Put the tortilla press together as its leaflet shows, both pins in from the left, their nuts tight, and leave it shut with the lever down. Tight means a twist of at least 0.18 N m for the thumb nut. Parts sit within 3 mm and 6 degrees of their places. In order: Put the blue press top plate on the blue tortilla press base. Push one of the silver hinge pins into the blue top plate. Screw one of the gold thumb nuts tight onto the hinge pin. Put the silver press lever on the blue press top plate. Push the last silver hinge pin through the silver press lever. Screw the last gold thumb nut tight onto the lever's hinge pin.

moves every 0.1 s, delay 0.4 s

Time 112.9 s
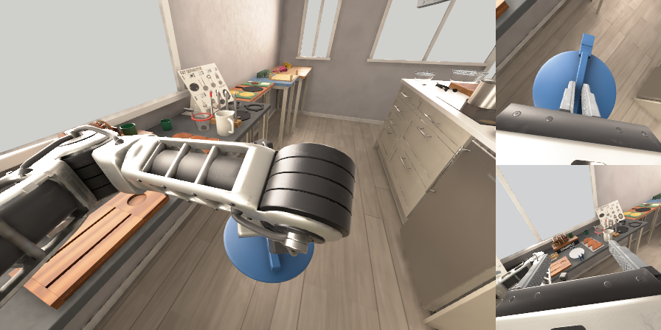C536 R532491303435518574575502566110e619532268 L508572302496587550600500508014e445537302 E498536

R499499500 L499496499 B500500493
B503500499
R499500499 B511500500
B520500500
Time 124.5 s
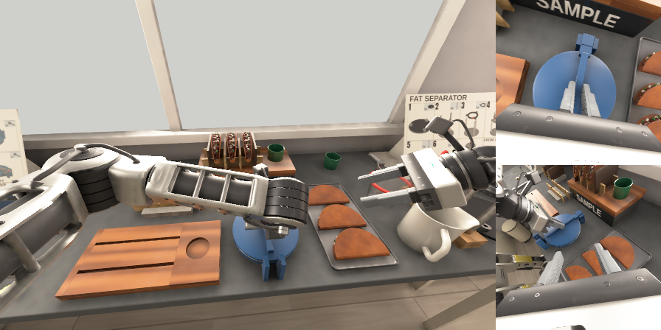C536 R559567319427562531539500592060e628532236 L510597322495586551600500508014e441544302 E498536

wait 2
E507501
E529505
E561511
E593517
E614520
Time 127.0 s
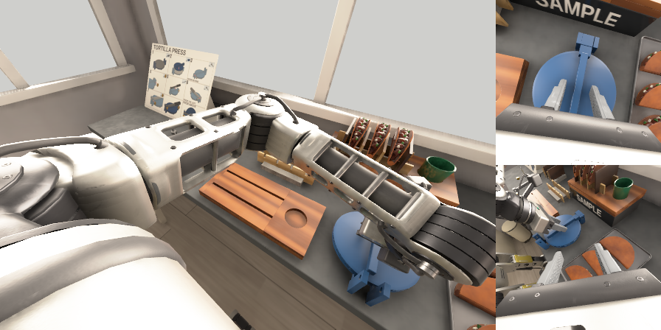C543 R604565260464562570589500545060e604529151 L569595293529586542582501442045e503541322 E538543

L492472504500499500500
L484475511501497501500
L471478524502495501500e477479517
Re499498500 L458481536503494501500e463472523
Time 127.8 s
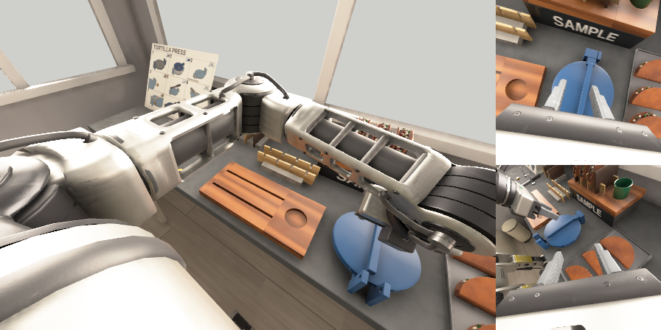C543 R604565260464561570589500545060e603529152 L559580300526585545584502446045e493530330 E538543

L445487545505493501500e433492508
L446490543505494501505
L447493541505496500500
L447495540506497499500
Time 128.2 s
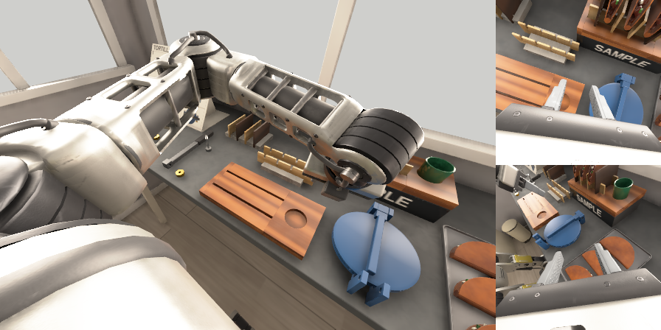C543 R604565260464561570589500545060e604529152 L536572320518582554590508457045e468521338 E538543

L447496540506497499500
L448496539506497499500
L448496539506497499500
L447496539506496499500
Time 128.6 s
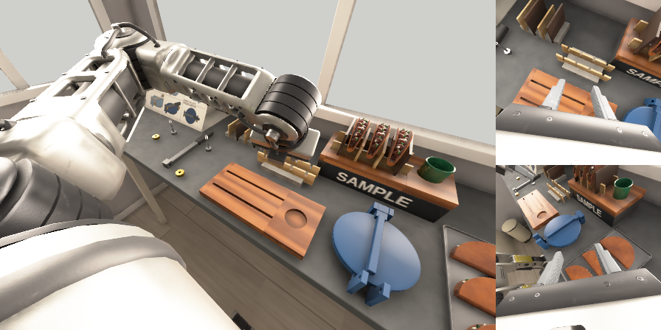C543 R604565260464561570589500545060e604529152 L516568336515579560593510464050e445521338 E538543

L447495540506496498500
L447495540506497498500
L447496539506498499500
L447496539506497499500e474513461
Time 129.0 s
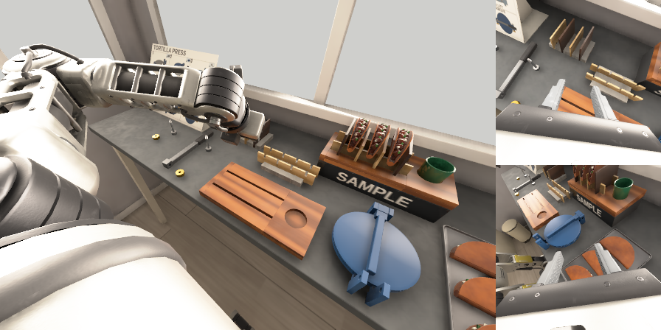C543 R604565260464561570589500545060e604529151 L491566355513572568594512469050e409529322 E538543

L448496538506497498500e480513466
L448498538506498497500e485512470
L448501536506499497500
L449504534506501496500
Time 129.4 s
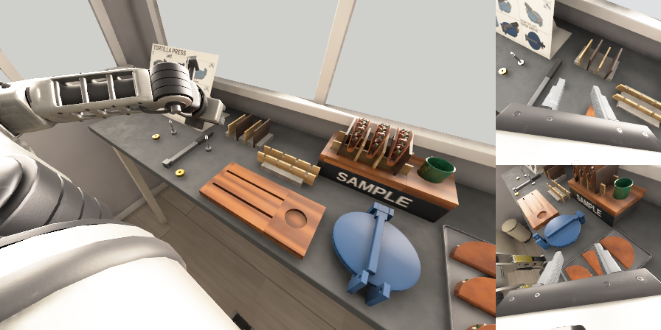C543 R604565260464561570589500545060e604529152 L468564372512566574596512474050e393534304 E538543

L450507533506502495500
L450511531506503494500
L454512528506503494500e497502491
L459513524505503494500e499501497
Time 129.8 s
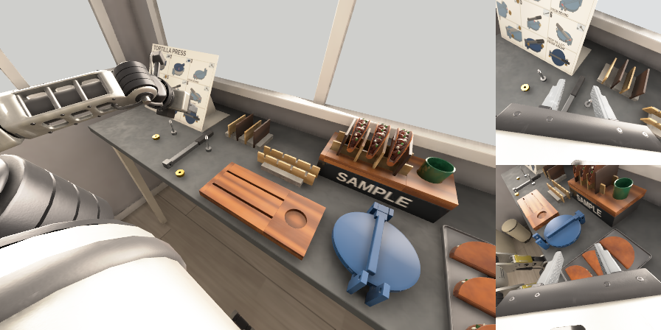C543 R604565260464561570589500545060e604529152 L446564389513559580597509477050e388538292 E538543

L471518517504502495500
L484527509502502497500
L495530503
L499529500
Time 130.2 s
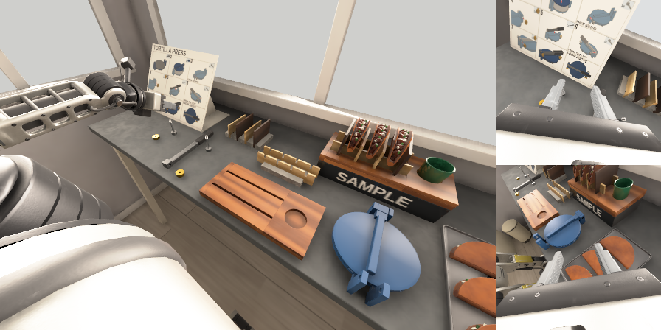C543 R604565260464561570589500545060e604529152 L425569401521550584596503474050e386538289 E538543

L501522501501500500500
L501514503
L502508504
L501507504
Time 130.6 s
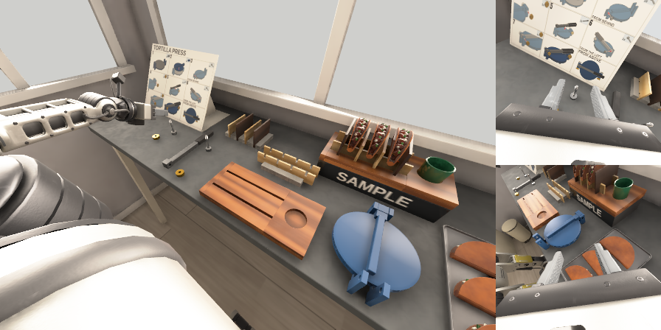C543 R604565260464562570589500545060e604529151 L419580405525547584596500471050e387537291 E538543

L501507504
L501505503
L501504502
hold
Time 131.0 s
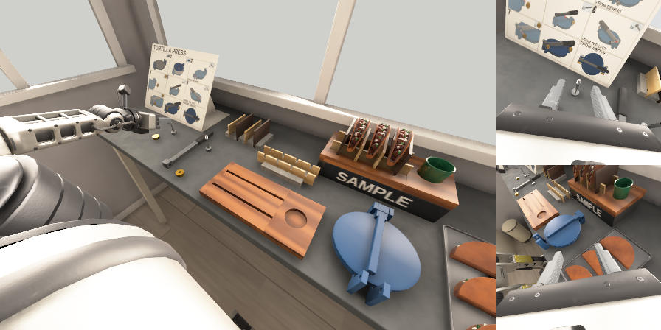C543 R604565260464562570589500545060e604529152 L419586406525546585596500471050e388537293 E538543

hold
hold
hold
hold
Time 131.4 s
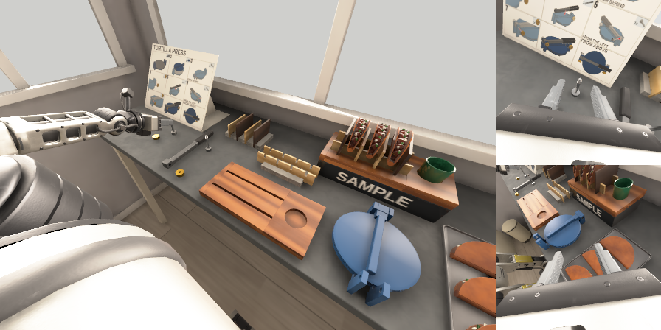C543 R604565260464562570589500545060e604529152 L419588407525547585596500471050e389538295 E538543

hold
L500501500
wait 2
L500503502
L501507504
L503515508
L504520511
